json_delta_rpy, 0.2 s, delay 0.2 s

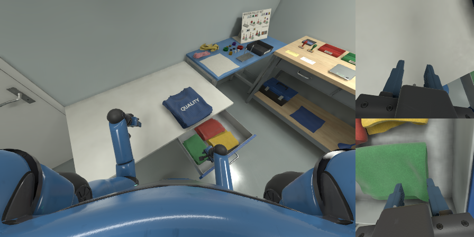R 339 -209 761, 15 12 -98, -82 -53 -19, 44. L 481 270 961, 33 -7 -94, -2 -100 7, 40. Base. Head 0 57. Camera 100 0 1632, 54 0 -84, 0 -100 0

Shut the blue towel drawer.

{"right": {"position": {"x": 2.4, "y": -9.2, "z": 15.1}, "rotation": {"roll": 0.7, "pitch": 1.2, "yaw": 0.5}}}
